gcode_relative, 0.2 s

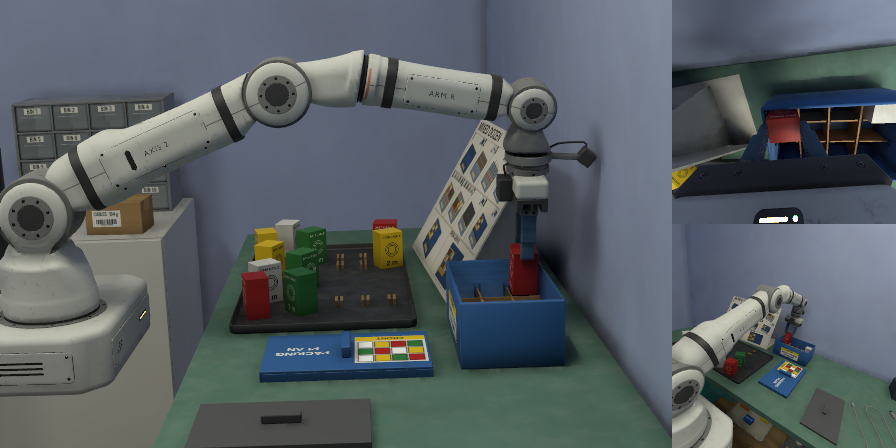R 793 58 129, -2 13 -99, 1 -99 -13, 44. Base. Camera 572 -1500 520, -4 98 -22, 100 4 -4

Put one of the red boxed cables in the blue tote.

G91 G1 X0.1 Y-0.9 Z-18.6 A1.1 B-0.2 C0.0 S34.0
